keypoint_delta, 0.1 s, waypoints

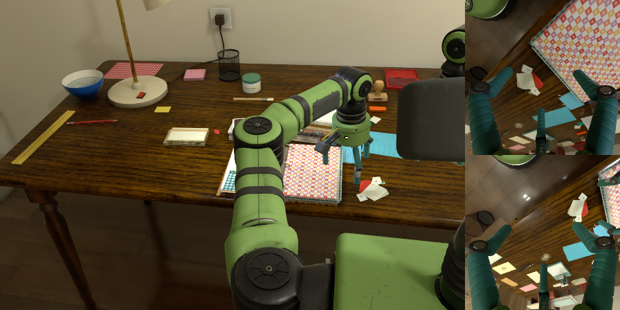R 395 555 753, 0 100 0, -98 0 21, 102. L 236 666 845, 6 100 2, -90 5 42, 102. Camera 1490, -4 58 81, 100 7 0

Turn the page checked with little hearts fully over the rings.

R500500500504500499495500501 L520503492497502480508496509
